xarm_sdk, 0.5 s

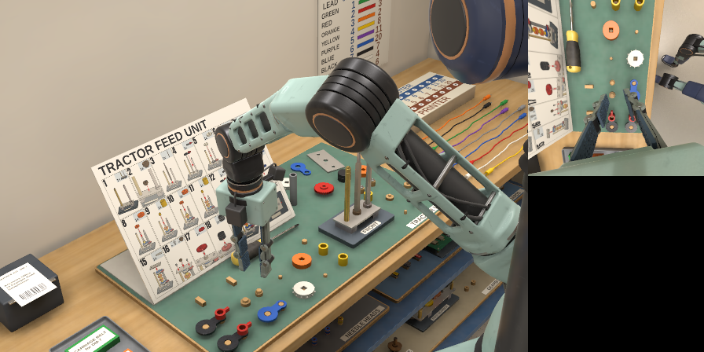R 489 256 913, 4 -6 -100, -76 -65 1, 35. Base. Camera -520 593 1748, 81 -29 -52, -36 -93 -4
arm.set_servo_cartesian([489.2, 256.4, 913.1, 179.5, -4.3, -49.5])
arm.set_gripper_position(215)
base.move(0.0, 0.0, 0.0)

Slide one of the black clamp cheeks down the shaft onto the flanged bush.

arm.set_servo_cartesian([464.0, 337.6, 871.9, 179.7, 0.1, -66.0])
